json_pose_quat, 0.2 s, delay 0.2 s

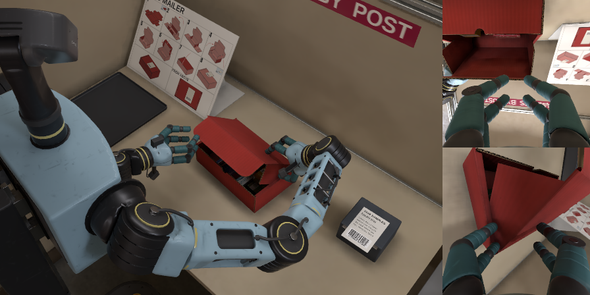R 576 -108 915, 1 67 -74, 1 74 67, 60, tips 19 -37 131, 19 40 131, -19 38 132, -19 -37 131. L 403 74 980, 98 -5 -18, 5 100 0, 23, tips 19 20 131, 19 -19 131, -19 -19 131, -19 19 131. Base. Camera -88 -618 1919, 43 49 -76, 75 -66 0
{"right": {"position": [0.576, -0.108, 0.915], "rotation": [0.001, 0.007, 0.932, 0.362], "gripper": 0.060, "thumb": [0.019, -0.037, 0.131], "index": [0.019, 0.040, 0.131], "middle": [-0.019, 0.038, 0.132], "ring": [-0.019, -0.037, 0.131]}, "left": {"position": [0.403, 0.074, 0.980], "rotation": [0.639, 0.020, 0.769, -0.016], "gripper": 0.023, "thumb": [0.019, 0.020, 0.131], "index": [0.019, -0.019, 0.131], "middle": [-0.019, -0.019, 0.131], "ring": [-0.019, 0.019, 0.131]}, "base": [0.000, 0.000, 0.000]}

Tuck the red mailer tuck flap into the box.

{"right": {"position": [0.576, -0.108, 0.909], "rotation": [0.003, 0.009, 0.933, 0.361], "gripper": 0.046, "thumb": [0.019, -0.041, 0.131], "index": [0.019, 0.032, 0.131], "ring": [-0.019, -0.041, 0.131]}, "left": {"position": [0.433, -0.003, 1.000], "rotation": [0.607, 0.006, 0.795, -0.003], "index": [0.019, -0.020, 0.131], "middle": [-0.019, -0.020, 0.131]}}
